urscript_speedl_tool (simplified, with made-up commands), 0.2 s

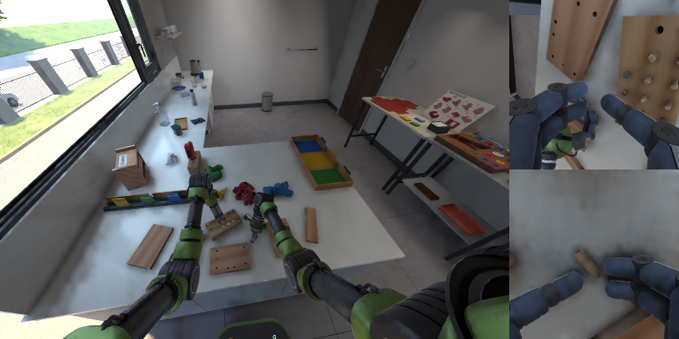R 15 889 425, 0 100 1, 43 -1 90, 18, tips 0 -18 130, 12 17 131, -12 17 131. L -167 750 441, 38 83 -41, -37 54 75, 13, tips 0 15 145, 12 -15 146, -12 -14 146. Base. Head -6 43. Camera 1710, 0 69 73, 100 0 0

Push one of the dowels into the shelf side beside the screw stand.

right: speedl(in_tool([-0.003, 0.002, 0.001, 0.00, 0.00, 0.00]), a=5)
right: rq_move(229)
right: set_thumb([0.000, 0.024, 0.000])
right: set_index([0.000, -0.027, 0.000])
right: set_middle([0.000, -0.017, 0.001])
left: speedl(in_tool([0.000, 0.000, 0.000, 0.00, 0.00, 0.00]), a=5)
left: rq_move(229)
left: set_thumb([0.000, 0.000, 0.000])
left: set_index([0.000, 0.000, 0.000])
left: set_middle([0.000, 0.000, 0.000])
set_base([0.000, 0.000, 0.00])
set_head([0.00, 0.00])
